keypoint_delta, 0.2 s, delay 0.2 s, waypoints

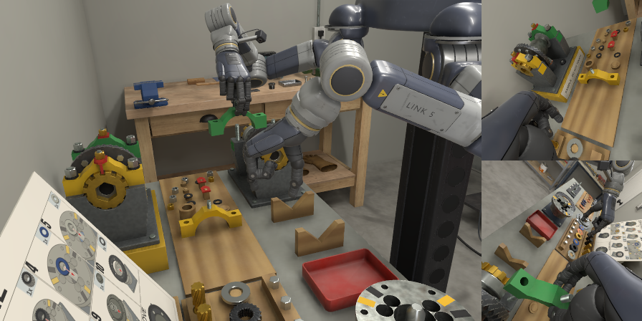R -18 249 923, -8 100 -3, 32 0 -95, 22, tips 15 28 124, 23 65 126, 6 65 125, -10 43 56, -22 41 51. L 42 300 585, 0 100 1, 90 0 -44, 36, tips 15 -12 124, 15 -82 125, 6 -44 74, -10 -40 66, -21 -39 60. Base. Camera 505, -2 39 92, 100 5 0

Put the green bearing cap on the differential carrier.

R522485579505499488498500514t503531487i498482493m499485493r500500500l501498502 L492511489494500482507500516t500500500i501500500m500500500l500501499 B500500500
